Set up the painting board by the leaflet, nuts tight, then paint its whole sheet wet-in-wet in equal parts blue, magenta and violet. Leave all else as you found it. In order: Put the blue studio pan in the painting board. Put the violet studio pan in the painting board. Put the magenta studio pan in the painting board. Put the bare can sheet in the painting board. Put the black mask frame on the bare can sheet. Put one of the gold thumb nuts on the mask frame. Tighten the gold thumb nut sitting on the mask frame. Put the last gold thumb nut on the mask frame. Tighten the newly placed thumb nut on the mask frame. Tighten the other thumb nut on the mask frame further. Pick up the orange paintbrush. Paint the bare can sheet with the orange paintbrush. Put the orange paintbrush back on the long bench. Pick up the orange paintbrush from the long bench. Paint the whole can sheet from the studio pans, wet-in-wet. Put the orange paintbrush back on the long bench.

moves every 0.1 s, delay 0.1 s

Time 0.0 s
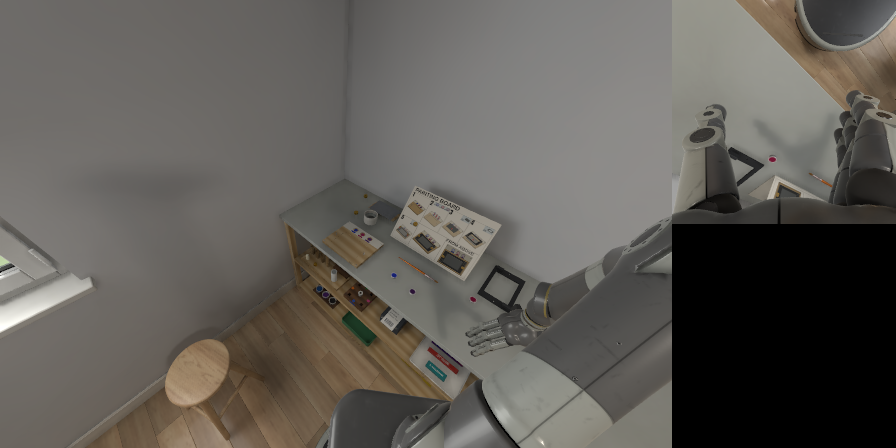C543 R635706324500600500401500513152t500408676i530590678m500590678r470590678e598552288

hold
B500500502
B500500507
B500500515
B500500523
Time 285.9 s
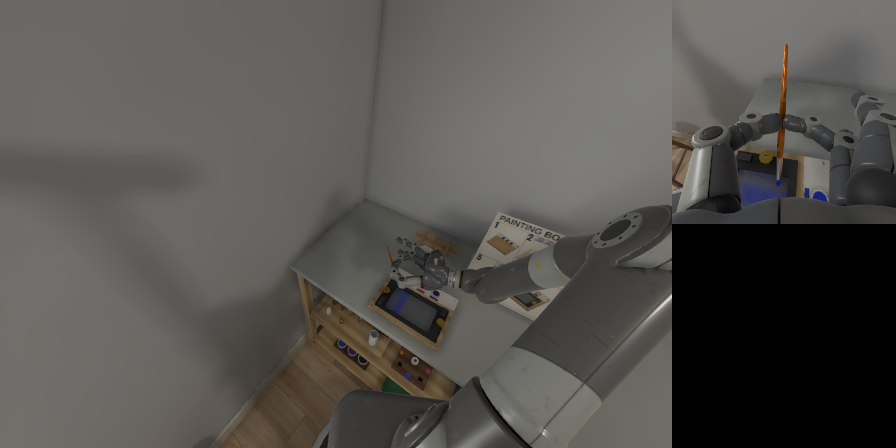C543 R548663371417527548550500587001t500485658i530595676m500509661r470596676e599556294

R494496482
R497499492
hold
R500500500
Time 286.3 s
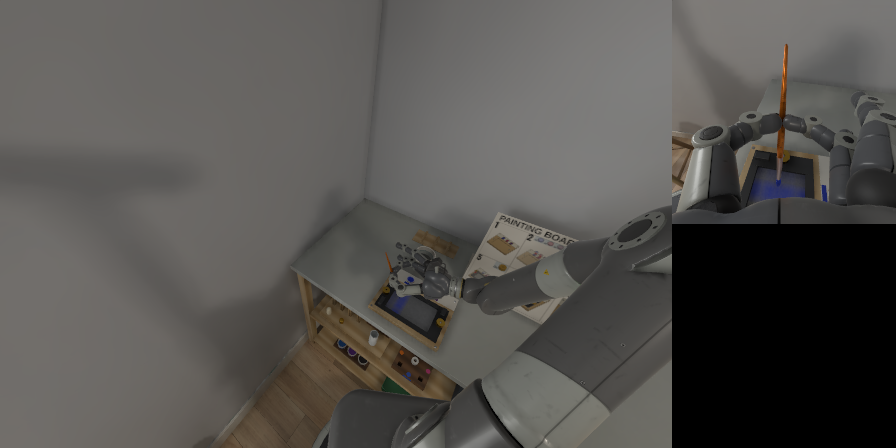C543 R546662366417527548550500587001t500485658i530595676m500509661r470596676e598554291

hold
R501500500
R504499504
R509498511501500501500
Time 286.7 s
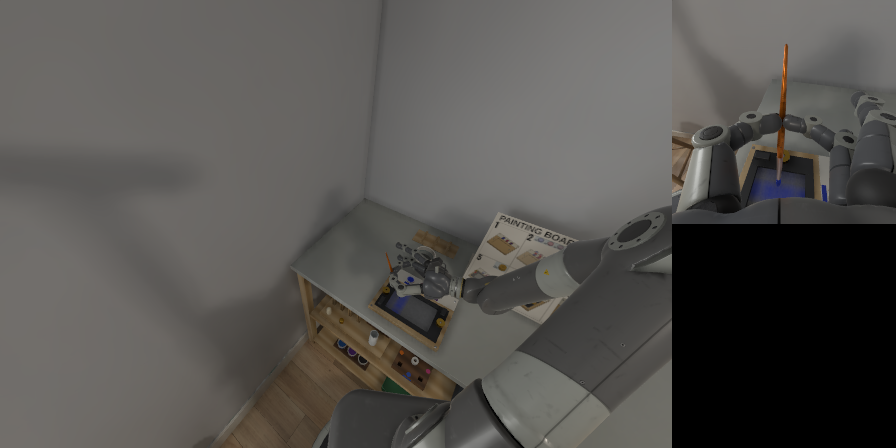C543 R546662366416527548550500587001t500485658i530595676m500509661r470596676e598554291

R517499520501500502500
R523500527501500503500
R525500530502500504500
R524500529502500504500
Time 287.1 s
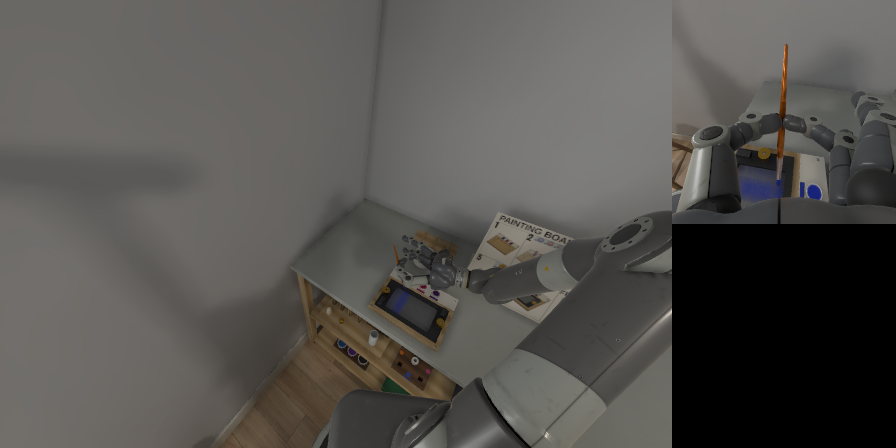C543 R554661376415523548550500587001t500485658i530595676m500509661r470596676e601558294

R520500525
R516500519501501502500
R510500512
R506500507501500501500
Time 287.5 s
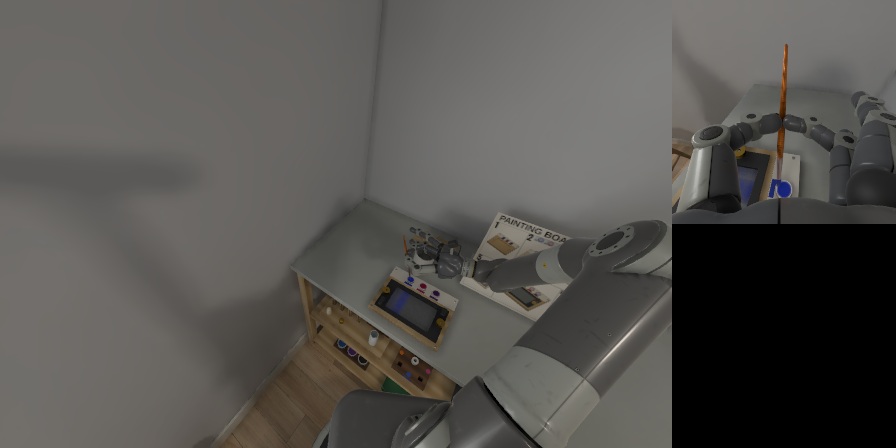C543 R563661385415519548549501587001t500485658i530595676m500509661r470596676e606566298

hold
R501500501
R500500500500501500500
R500500500
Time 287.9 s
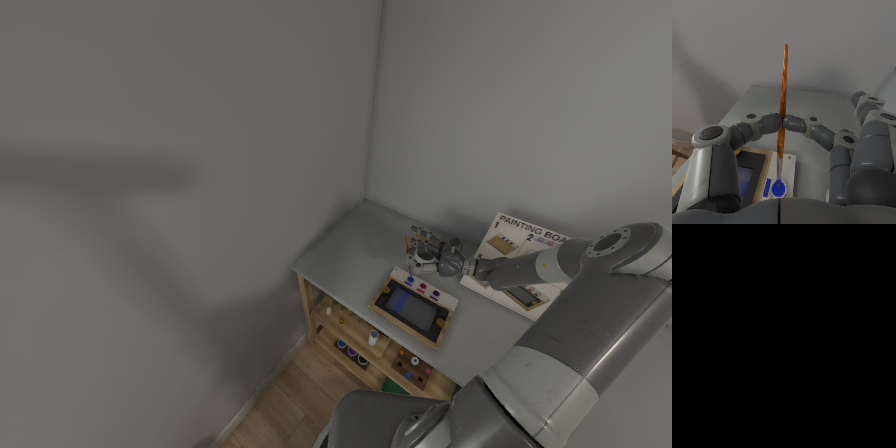C543 R564662387414518548549500587001t500485658i530595676m500509661r470596676e607568299

hold
hold
R500503500
R500506501
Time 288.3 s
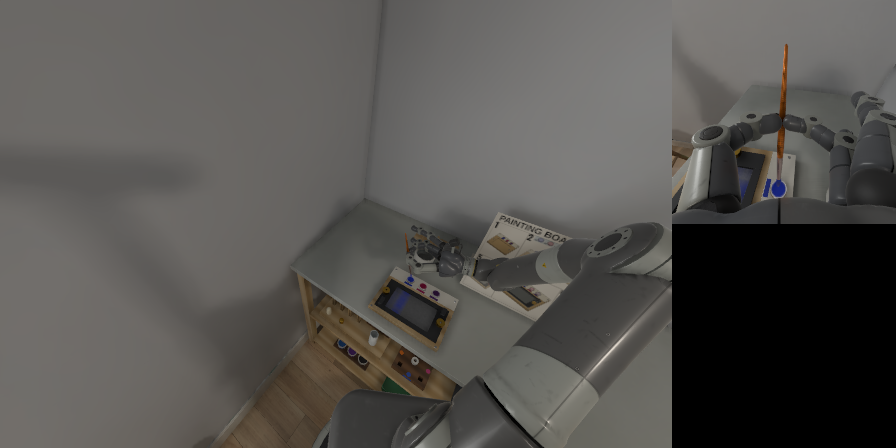C543 R564662387415518549550500587001t500485658i530595676m500509661r470596676e607568299

R500507501
R500507500
R500505500
R500504500
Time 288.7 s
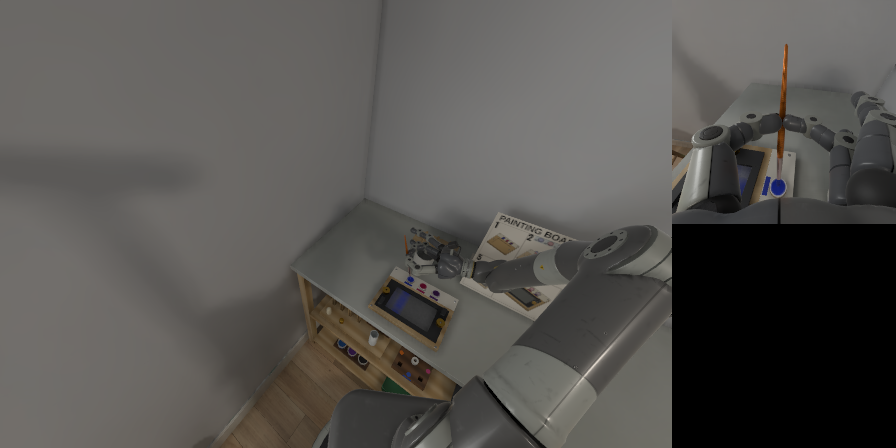C543 R564665387414518549550500587001t500485658i530595676m500509661r470596676e608571300

hold
hold
hold
R501501501
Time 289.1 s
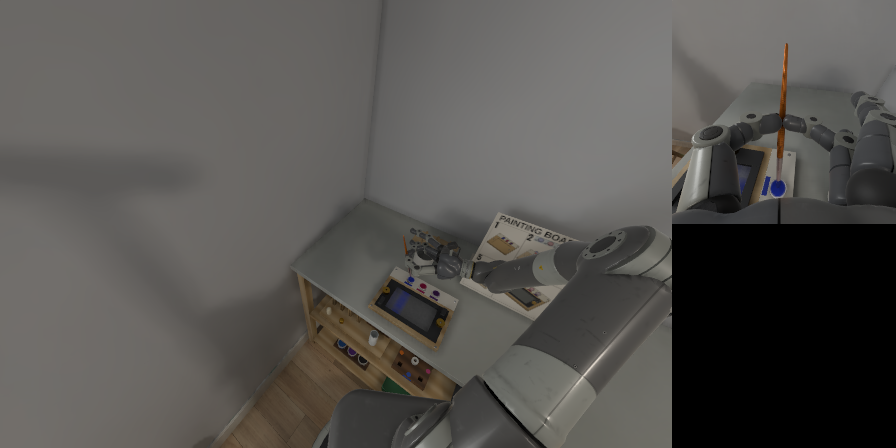C543 R564665387415518549550500587001t500485658i530595676m500509661r470596676e608571300

R502501503
hold
R502501501
R501501499
